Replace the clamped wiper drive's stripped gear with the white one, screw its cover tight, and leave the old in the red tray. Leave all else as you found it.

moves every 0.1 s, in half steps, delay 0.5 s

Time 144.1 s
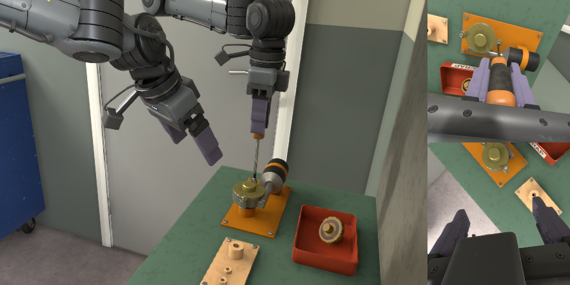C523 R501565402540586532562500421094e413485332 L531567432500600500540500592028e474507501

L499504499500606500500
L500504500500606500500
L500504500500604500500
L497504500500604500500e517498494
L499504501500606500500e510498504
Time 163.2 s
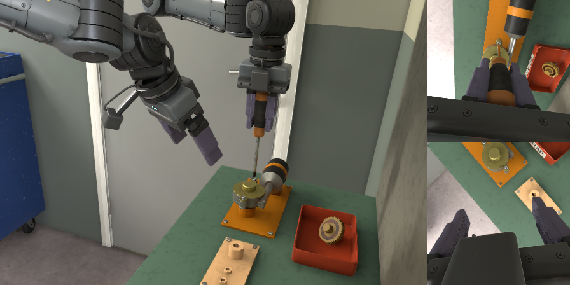C523 R501565402540586532562500421094e413485332 L531566433500600500597500476028e474507502

L500500500501400501500
L500498500500398500500e517500491
L500498500500398500500
L501500499500406500500
L500500500500444500500
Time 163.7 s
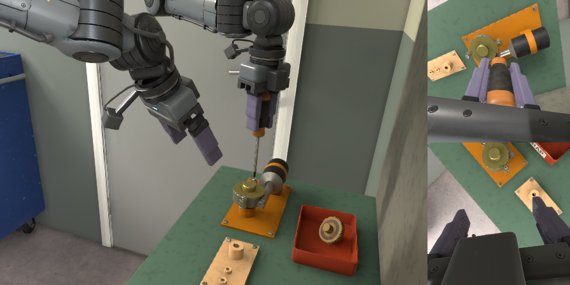C523 R500565402540586532562500421094e413485332 L531566433499600500568501574028e476507502

L500500500500482500500
hold
hold
L501500499
L501504499
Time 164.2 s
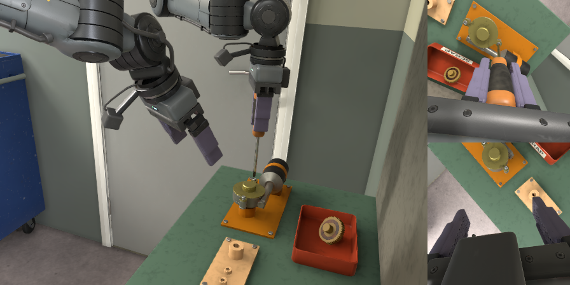C523 R501565402540586532562500421094e413485332 L531566432499600499483501599028e479507500

L500508500
L500512500500506500500
L500508500501542499500
L500504500500580500500
L500504500499594499500
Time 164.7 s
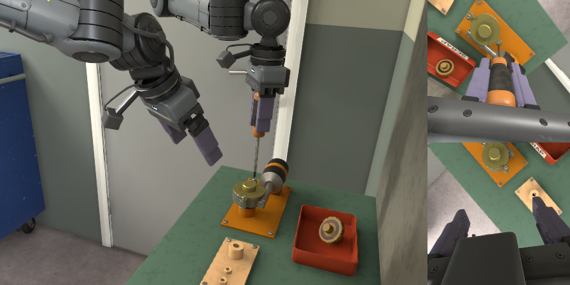C523 R501565402540586532562500421094e413485332 L531566432499600499480501598028e479506499

L500504500499598499500
L500504500500600500500
L499504499501600499500
L500504500499600499500
L499504501499598499500
